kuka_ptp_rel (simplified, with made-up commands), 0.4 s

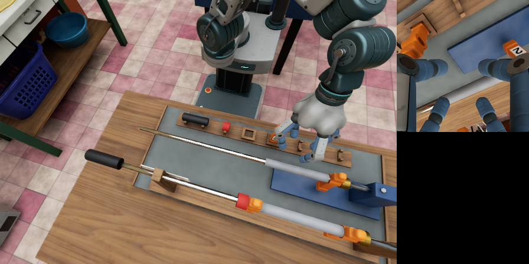R joints 0 -62 13 101 27 53 20, 509 311 160, 31 2 -95, 90 32 30, 63, tips 0 -41 157, 41 0 157, 0 41 157, -41 0 157. Torso joints 531. Base. Camera 767 156 681, -37 -20 -91, -34 94 -7

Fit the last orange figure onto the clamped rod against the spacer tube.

PTP_REL {A1 0.63, A2 9.42, A3 3.23, A4 -7.39, A5 -22.77, A6 14.87, A7 35.38}
GRIP(62.5)
